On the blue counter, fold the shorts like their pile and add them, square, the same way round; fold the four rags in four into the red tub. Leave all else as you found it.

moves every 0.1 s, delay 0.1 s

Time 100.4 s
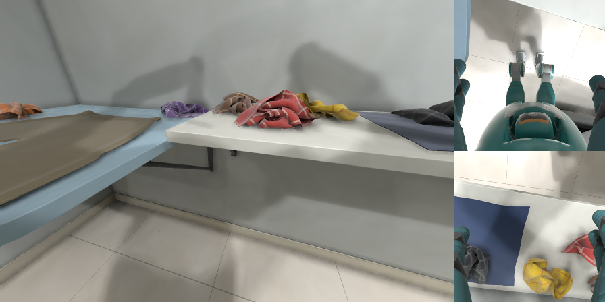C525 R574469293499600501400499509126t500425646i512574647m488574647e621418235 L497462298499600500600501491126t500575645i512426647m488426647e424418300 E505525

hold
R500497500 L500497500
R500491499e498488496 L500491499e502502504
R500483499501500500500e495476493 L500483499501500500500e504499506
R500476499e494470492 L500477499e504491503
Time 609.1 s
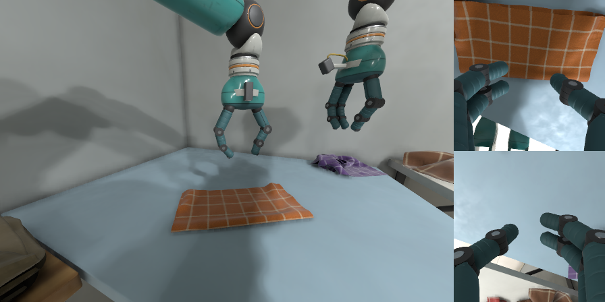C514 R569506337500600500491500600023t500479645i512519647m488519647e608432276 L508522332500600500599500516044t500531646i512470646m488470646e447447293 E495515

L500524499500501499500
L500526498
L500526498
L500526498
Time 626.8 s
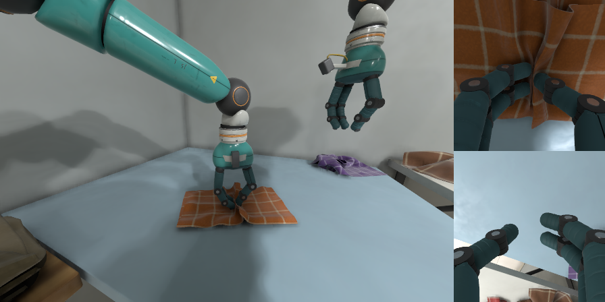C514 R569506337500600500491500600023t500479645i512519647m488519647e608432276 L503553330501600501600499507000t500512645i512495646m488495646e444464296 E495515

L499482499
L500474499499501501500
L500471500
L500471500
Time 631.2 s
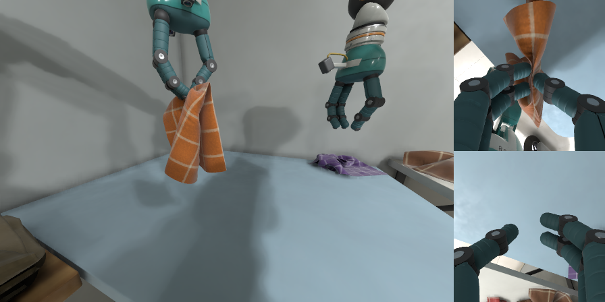C514 R569506337500600500491500600023t500479645i512519647m488519647e608432276 L482492318500600499587501549000t500512645i512494647m488496645e418426281 E495515

B500500518
B500500531
B500500542
B500500552
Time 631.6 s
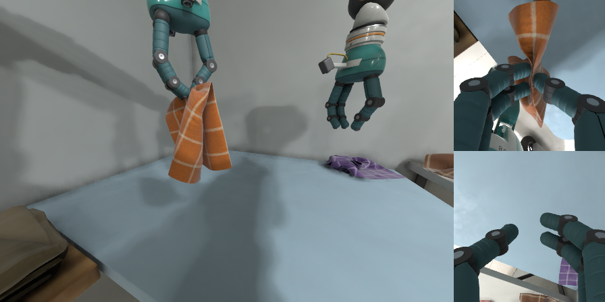C515 R566505338500600500489500599023t500479645i512519647m488519647e608431276 L480491316500600499586501551000t500512645i512494647m488496645e418426279 E495515

B500500560
B500500567
B500500571
B500500574
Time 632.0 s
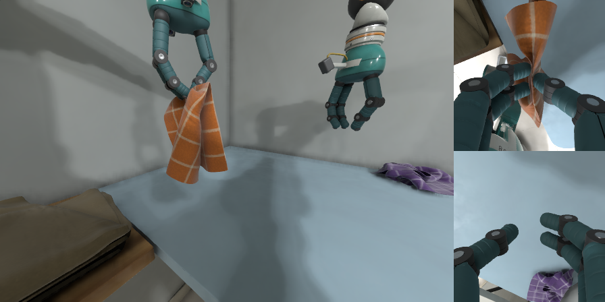C516 R566508340500600500488500599023t500479645i512519647m488519647e610434278 L480495318500600499585501552000t500512645i512494647m488496645e420429281 E495515

B500500574
B500500572
B500500569
B500500563
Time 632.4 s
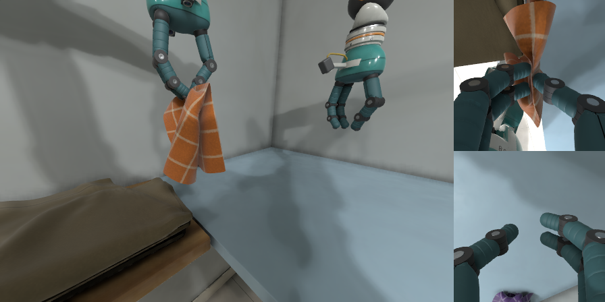C515 R563507341500600500486500599023t500479645i512519647m488519647e608432280 L478493318500600499584501554000t500512645i512494647m488496645e418427279 E495515

B500500555
B500500545
B500500534
B500500522
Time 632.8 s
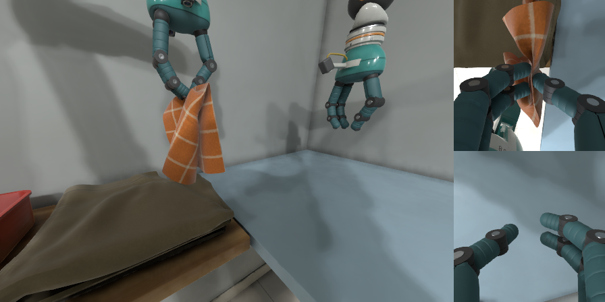C515 R569504338500600500488500599023t500479645i512519647m488519647e611430277 L483490316500600499586500552000t500512645i512494647m488496645e421425278 E495515

B500500510
hold
hold
B500500500
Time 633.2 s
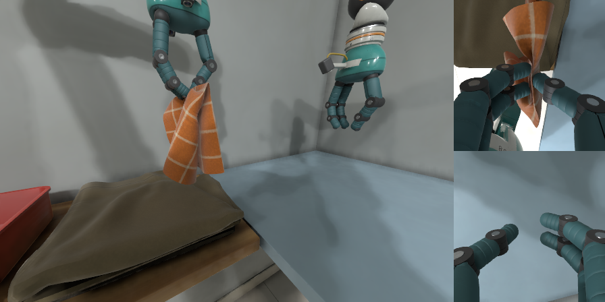C515 R569507339500600500490500599023t500479645i512519647m488519647e609433278 L483494318500600499586501551000t500512645i512494647m488496645e419428280 E495515

E502500
E519505
E548513
E580523
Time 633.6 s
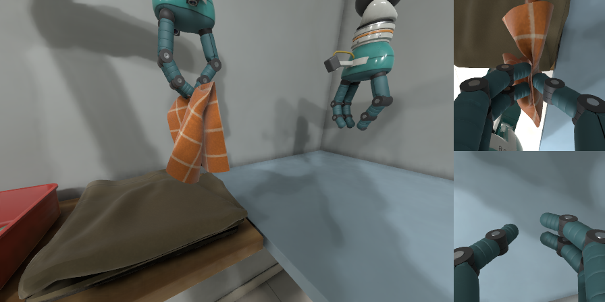C516 R574505341500600500491500600023t500479645i512519647m488519647e614431280 L488492322500600499587501549000t500512645i512494647m488496645e424426285 E497516

E602529
E606530
E590526
E558517
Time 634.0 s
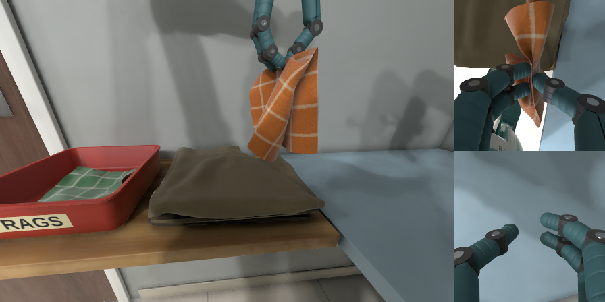C522 R604502305500600500531500595023t500479645i512519647m488519647e617428233 L517488321499600500599501511000t500512645i512494647m488496645e444423312 E524523

hold
hold
hold
hold
